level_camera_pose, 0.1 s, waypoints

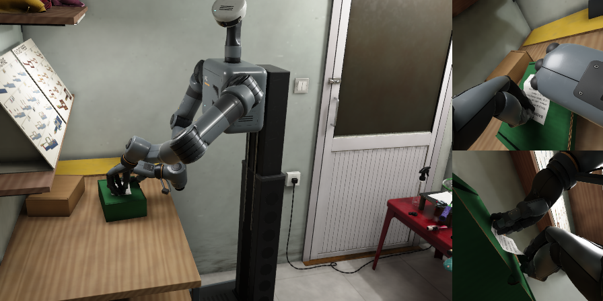R -389 707 1584, -76 58 30, -65 -71 -27, 0, tips 16 35 123, 24 53 124, 6 45 123, -14 43 56. L -384 718 1495, 7 100 -1, 94 -7 -34, 0, tips 16 -40 123, 24 -49 124, 6 -49 123, -13 -51 121. Base. Camera 807, 1 34 94, 100 -4 0
R403677646424558530435429473000t500500500i500500500m500500500r500500500 L404679624507600499594493466000t500500500i500500500m500500500r500500500 B500500500

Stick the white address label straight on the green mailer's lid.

R402677646424558530435429473003t500497500i500503500m500503500r500499501 L405682623508600499593492465000t503488496i500505498m500501499r500499500
